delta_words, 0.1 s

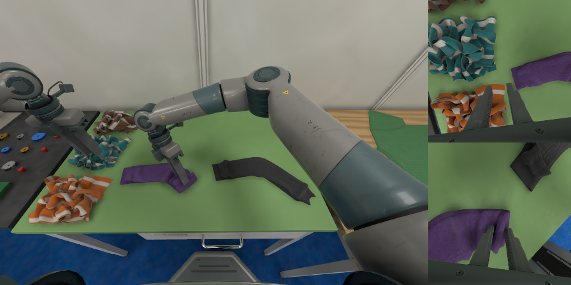R -117 539 297, 29 91 -29, 64 -41 -65, 25. L -427 435 346, 8 100 1, 100 -8 0, 30. Base. Head 0 48. Camera 1372, 0 75 67, 100 0 0

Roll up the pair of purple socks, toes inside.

R left 3 away 3 tipaway 7 tipleft 7 open 6 L right 0 B500500500
